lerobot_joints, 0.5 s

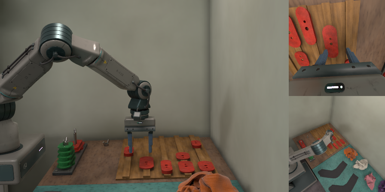R joints 36 52 55 102 -51 56 -49, 574 23 63, -1 0 -100, -100 0 1, 61. Torso joints 498. Base. Camera 605 -1321 478, -1 99 -16, 100 0 -3
{"j1.pos": 35.6, "j2.pos": 51.8, "j3.pos": 55.2, "j4.pos": 102.0, "j5.pos": -50.7, "j6.pos": 55.9, "j7.pos": -49.0, "grip.pos": 55, "t1.pos": 497.7, "forward.pos": 0.0, "left.pos": 0.0, "turn_left.pos": 0.0}

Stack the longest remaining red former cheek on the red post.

{"j1.pos": 35.2, "j2.pos": 54.2, "j3.pos": 53.8, "j4.pos": 98.3, "j5.pos": -51.6, "j6.pos": 56.0, "j7.pos": -51.4, "grip.pos": 55, "t1.pos": 497.7, "forward.pos": 0.0, "left.pos": 0.0, "turn_left.pos": 0.0}
